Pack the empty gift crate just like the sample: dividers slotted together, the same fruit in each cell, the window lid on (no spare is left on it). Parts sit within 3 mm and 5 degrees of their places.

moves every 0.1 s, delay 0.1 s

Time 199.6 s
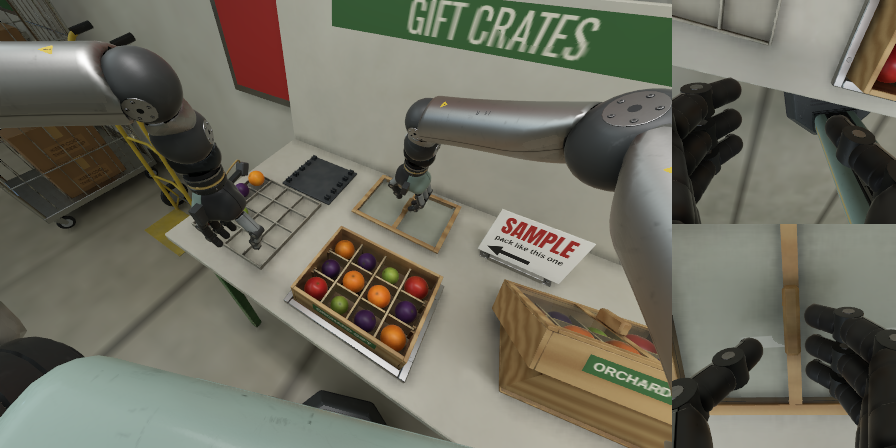C550 R554636391511596525584505445030t500476644i523523646m500523646r477523646e576539309 L447609333505600498594495466060t500539645i523462647m500462647r477462647e382523301

L458492518501484503500e487505485
L458492518501484503500e489504487
L459492518501485503500e493497488
L462493516501486503500e498492491
L471494513501489503500e500492494
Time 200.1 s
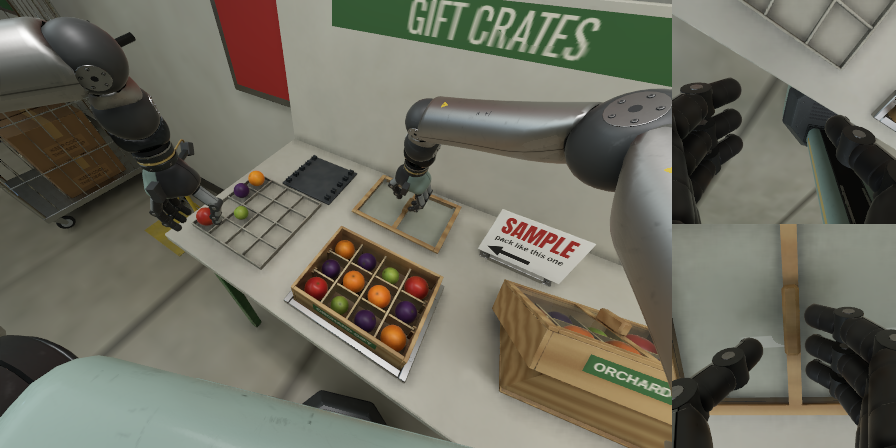C550 R554636391511596525584505445030t500476644i523523646m500523646r477523646e576539309 L424606343501600500600499495060t500539645i523462647m500462647r477462647e374525291

L482495508501493502500e502494498
L491497503e502496500
L498498500500499501500
hold
hold
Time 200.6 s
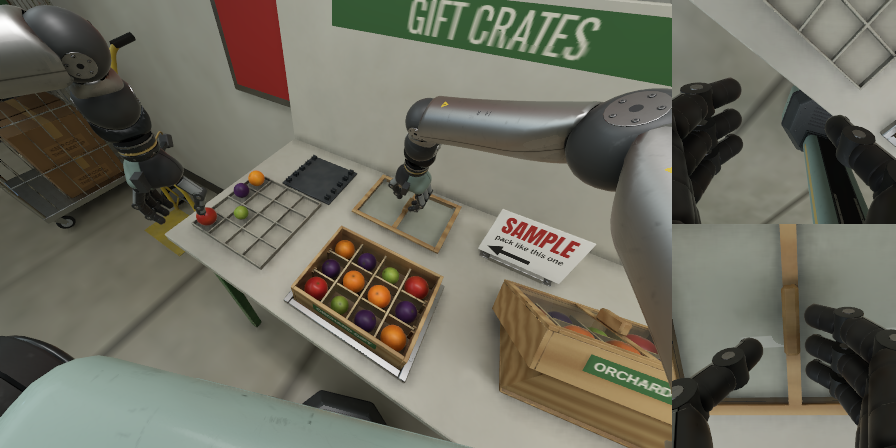C550 R554636391511596525584505445030t500476644i523523646m500523646r477523646e576539309 L416604346499600500600501504060t500539645i523462647m500462647r477462647e373523289

hold
hold
R502499499 L502499498
L503499498
R502499498
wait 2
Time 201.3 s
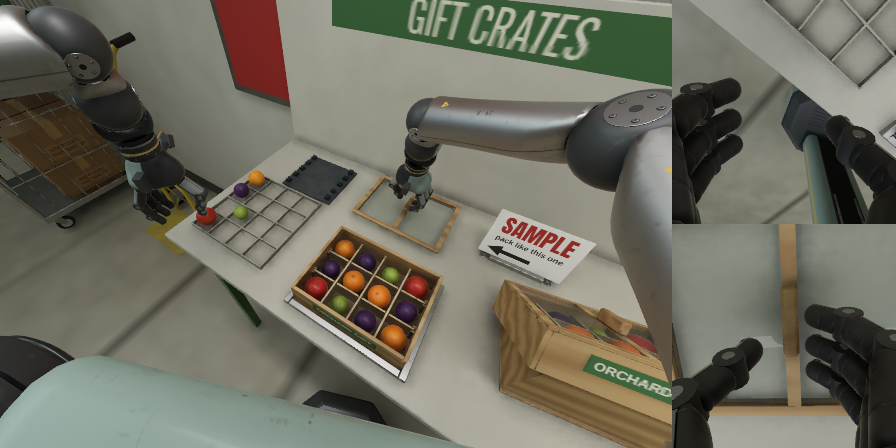C550 R554636391511596525584505445030t500476644i523523646m500523646r477523646e576539309 L417604346499600500600501504060t500539645i523462647m500462647r477462647e373522289

R501489499t500498500i500502500m500502500r500502500
R501478498t500495500i500505500m500505500r500505500
R500468493t500492500i500508500m500508500r500508500
R498465485498501502500t500491500i500508500m500508500r500508500
R495476470495501504500i500506500m500506500r500506500
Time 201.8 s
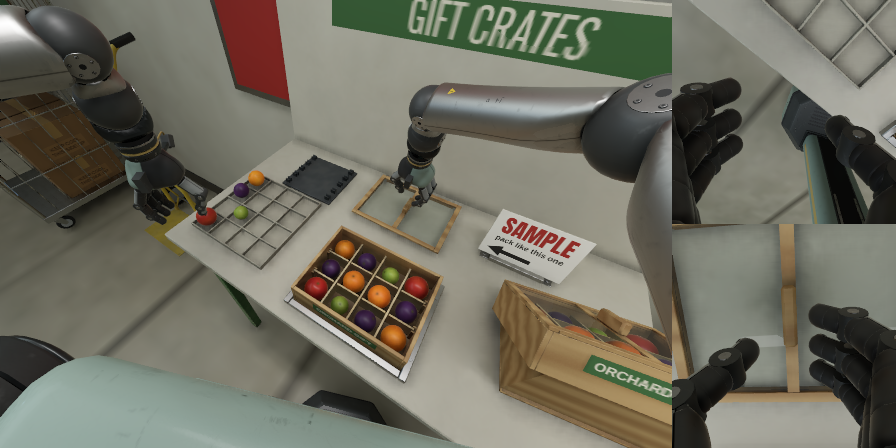C550 R554628389511596526584505445037t500472644i523527646m500527646r477527646e578534308 L417605346499600500600501504060t500539645i523462647m500462647r477462647e373522289

R493491457492500506500
R492499451491500507500
R491500450491501508500
R490500449490501508500
R491499450490500507500
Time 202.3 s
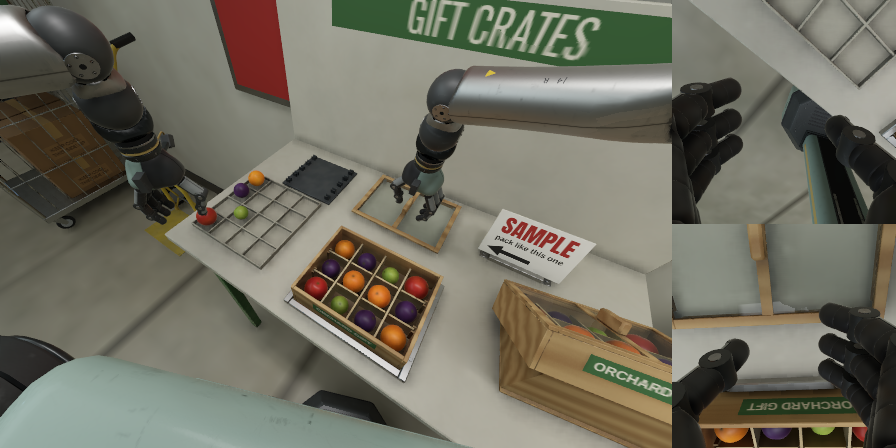C550 R550622368500599513582507444049t500465644i523533646m500533646r477533646e592527301 L417604346499600500600501504060t500539645i523462647m500462647r477462647e373522289

R491499450490500507500
R491500449491501508500
R491500450491501508500e522504488
R491501450490501508500
R491504453491501507500
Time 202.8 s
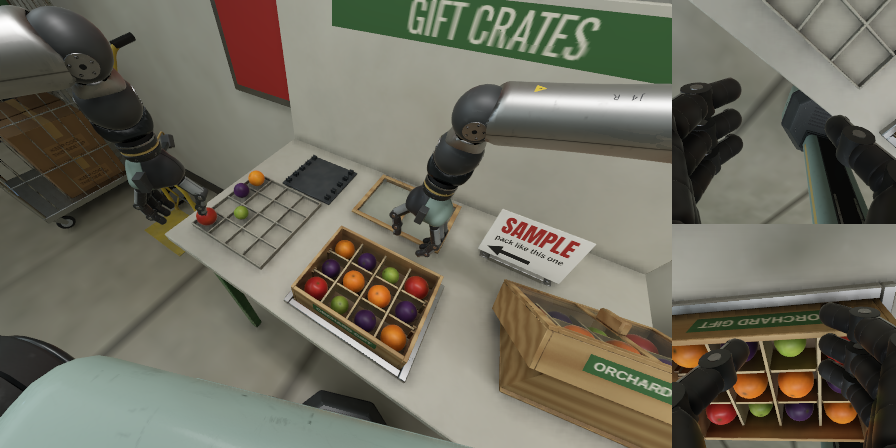C550 R544622341487599497581509442050t500465644i523533646m500533646r477533646e605529295 L417604346499600500600501504060t500539645i523462647m500462647r477462647e373522289

R492509459492500506500
R495513474495500504500
R498516487497500502500
R500510495
hold
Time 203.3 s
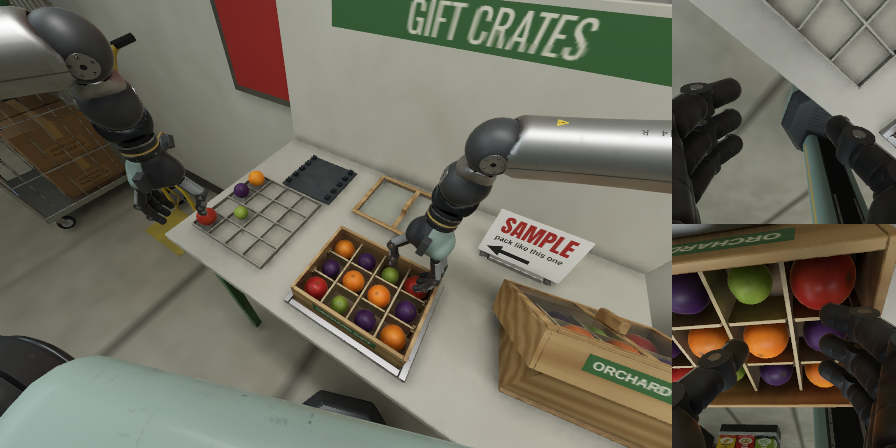C550 R540628324478597486579509440050t500465644i523533646m500533646r477533646e612535291 L417605347499600500600501504060t500539645i523462647m500462647r477462647e373522289

hold
hold
R500505500500500501500
R499509501
R499508500500500501500
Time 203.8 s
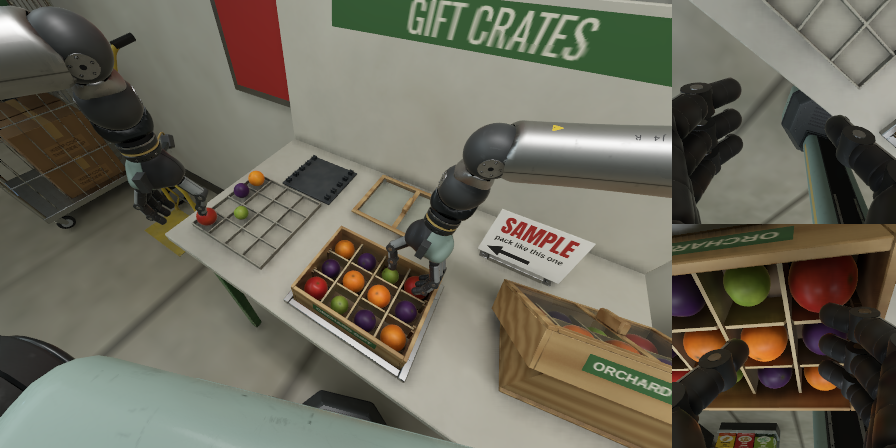C550 R540629324478596485579509440050t500465644i523533646m500533646r477533646e613536292 L417605346499600500600501504060t500539645i523462647m500462647r477462647e373522289

R500505499
hold
hold
R502501499i500502501
R503501499
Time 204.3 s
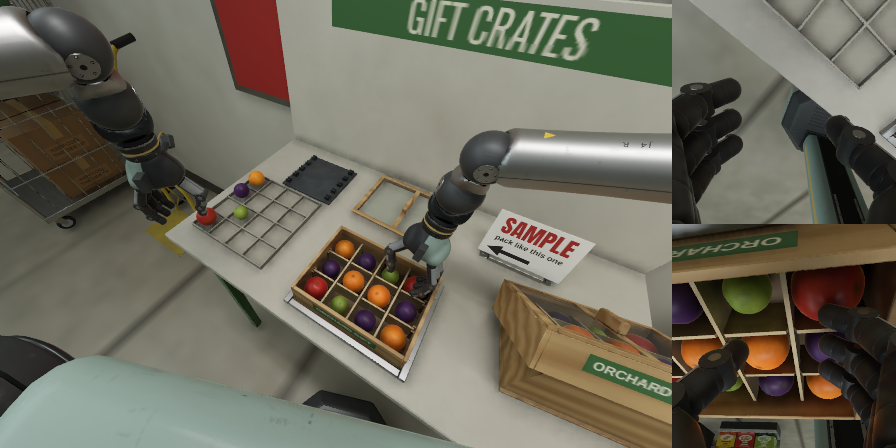C550 R539632324477596485579510440050t500465644i523531646m500533646r477533646e612538292 L417605346499600500600501504060t500539645i523462647m500462647r477462647e373522289

R503501499i500503501
R503501498
hold
R501500498i500503501
R501496499
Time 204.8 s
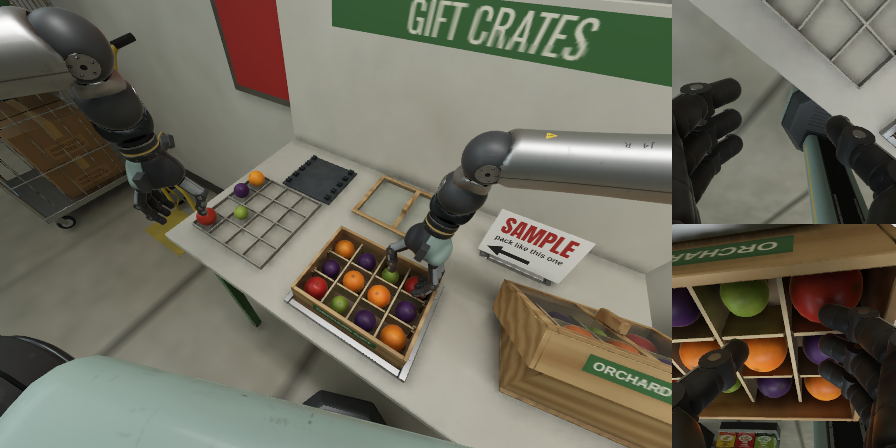C550 R540632324477596485579510440050t500465644i523532646m500533646r477533646e613538292 L417605346499600500600501504060t500539645i523462647m500462647r477462647e373522289

R501493499i500503501
Ri500501500
Ri500499500
hold
hold
R501488500t500503500i500497499m500497500r500497500
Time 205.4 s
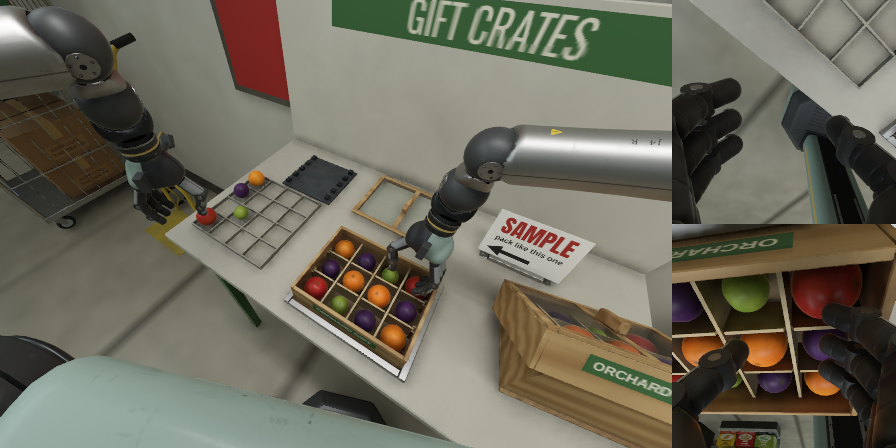C550 R540630324477596485579510440050t500465644i523534647m500533646r477533646e613537291 L417605346499600500600501504060t500539645i523462647m500462647r477462647e373522289

R502479503501500500500t500506500i500493499m500493500r500493500
R505481519504500497500t500509500i500490500m500495500r500495500
R509490536507499494500t500504500i500496500m500495500r500495500e483485509
R510495546509499493500t500504500i500496500m500495500r500495500e477487513
R511498549509500492500i500499500m500499500r500499500e476492514
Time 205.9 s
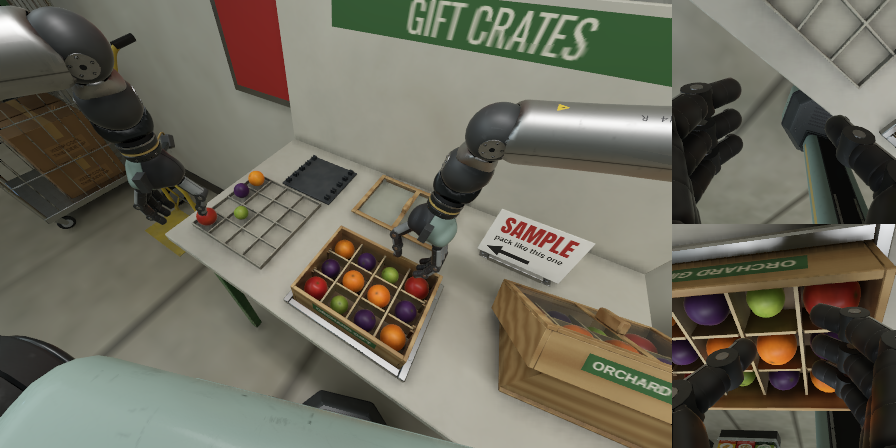C550 R542623333481598491580510441038t500472644i523526646m500527646r477527646e610531293 L417604347499600500600501504060t500539645i523462647m500462647r477462647e373522290

R512499549509500492500t500513497i500493499m500494499r500494499e475495514
R512500549510500492500t500501500i500498500m500498500r500498500e474497514
R512500548510500492500t500505499i500497499m500497499r500497499e474498513
R512500548510499493500t500497502i500501501m500500501r500500501
R512500550510499492500
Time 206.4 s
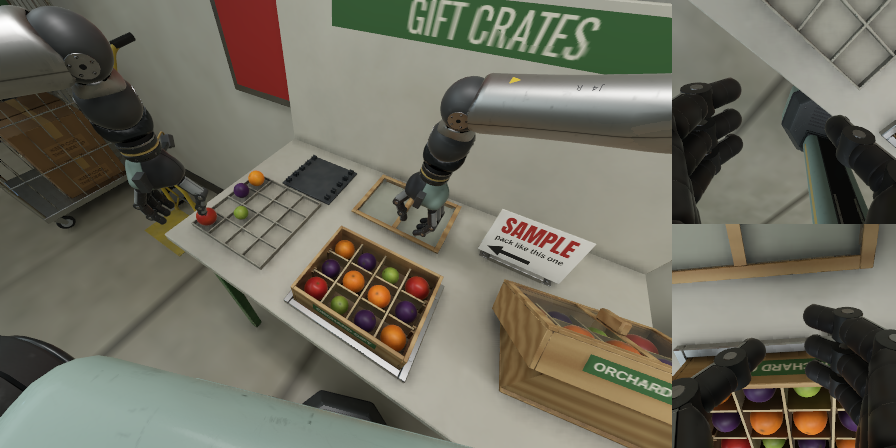C550 R549623360495600507581508443027t500477644i523522646m500522646r477522646e596528300 L417604346499600500600501504060t500539645i523462647m500462647r477462647e373522289

R512501549510500492500t500498501
R511503546510500493500
R510508542509500494500
R508517527506501495500
R504524513504500497500
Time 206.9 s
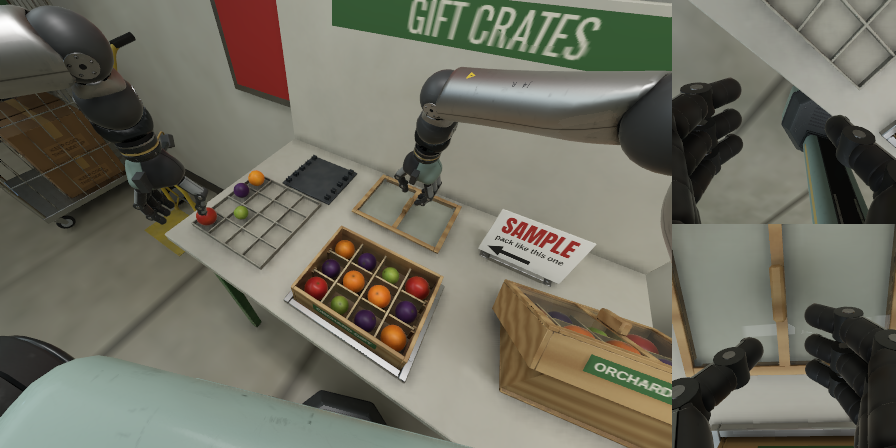C550 R555625387508597523583506444029t500476645i523523647m500523647r477523647e581532306 L417604346499600500600501504060t500539645i523462647m500462647r477462647e373522289

R502524504
R501519499501500500500
R501511498
hold
hold
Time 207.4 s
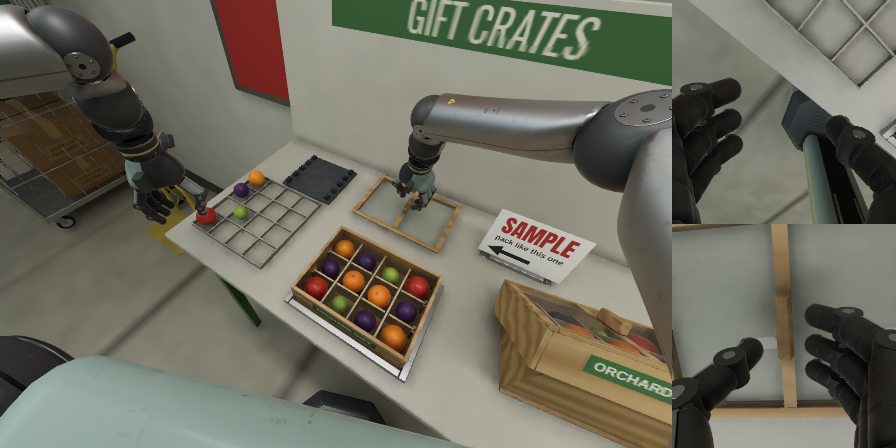C550 R556635391511596526583506444029t500476645i523523647m500523647r477523647e578539309 L417604346499600500600501504060t500539645i523462647m500462647r477462647e373522289

R500499498
R501501498t500502500i500497500m500497500r500497500
R501509500t500505500i500494500m500494500r500494500
R502517503
R502518503t500505500i500494500m500494500r500494500
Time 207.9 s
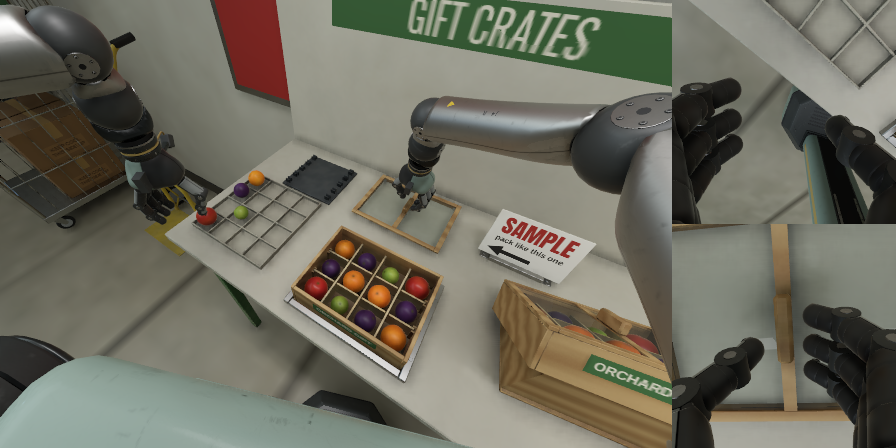C550 R556637391511596526583506444025t500477645i523521647m500520647r477520647e578541309 L417604346499600500600501504060t500539645i523462647m500462647r477462647e373522289

R502514502t500505500i500494500m500494500r500494500
R502507501t500505500i500494500m500494500r500494500
R501503499t500505500i500494500m500494500r500497500
Rt500505500i500494499m500500499r500500499
R500500499t500504499i500497499m500497499r500496499
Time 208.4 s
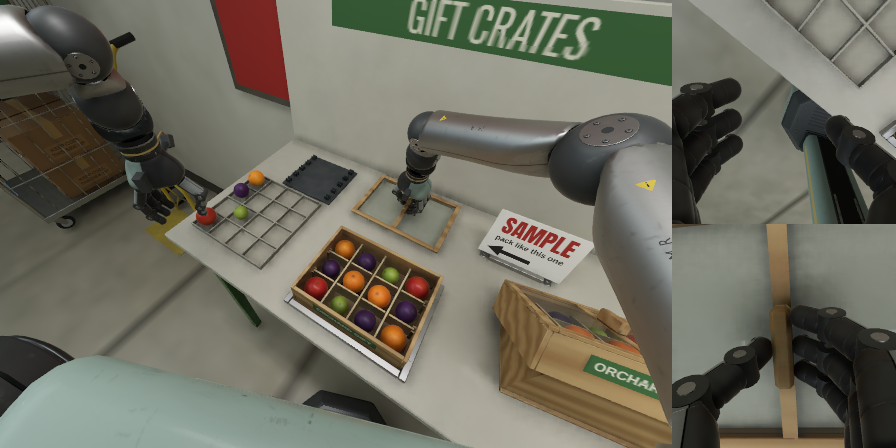C550 R557644393511596526583506444012t500483645i523513647m500513647r477513647e576546310 L417604346499600500600501504060t500539645i523462647m500462647r477462647e373522289

Rt500512495i500493497m500492497r500492497
Rt500520490i500489495m500487495r500487495
Rt500522488i500488494m500487494r500487494
R501498499t500522489i500487495m500487495r500487495
R501493498t500522489
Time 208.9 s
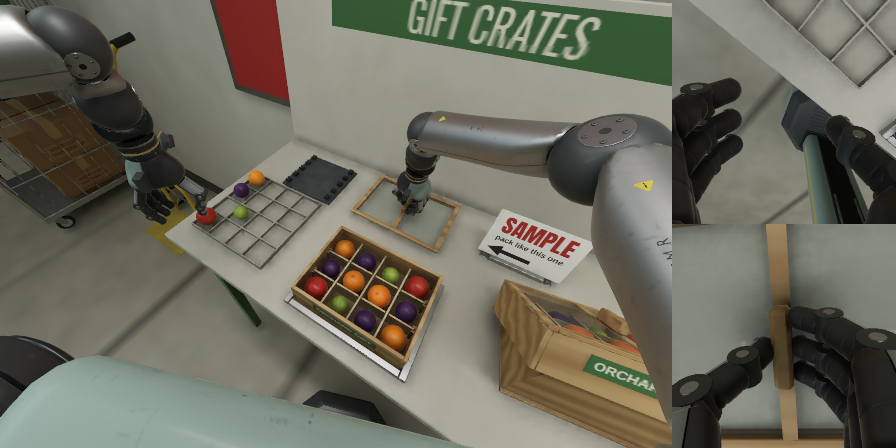C550 R557644393511596526583506444008t500485645i523511646m500511646r477512646e575546310 L417604346499600500600501504060t500539645i523462647m500462647r477462647e373522289

R501484499
R501472499
R501463498
R500453497
R498449494
